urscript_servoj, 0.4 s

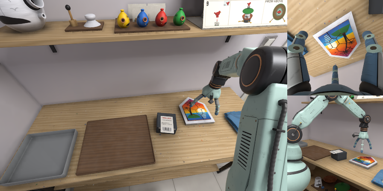R joints 26 32 87 5 54 -56, 485 -240 150, 0 0 -100, 89 46 0, 142, tips 0 -82 147, 71 41 147, -71 41 147. Torso joints 266. Base. Head -8 45. Camera 54 199 717, 70 -10 -71, -14 -99 0
servoj([0.4539, 0.5532, 1.5202, 0.0845, 0.9396, -0.9810])
rq_move(0)
set_thumb([0.000, -0.082, 0.147])
set_index([0.071, 0.041, 0.147])
set_middle([-0.071, 0.041, 0.147])
set_torso([0.266])
set_base([0.000, 0.000, 0.0000])
set_head([-0.1390, 0.7862])

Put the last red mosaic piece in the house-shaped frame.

halt
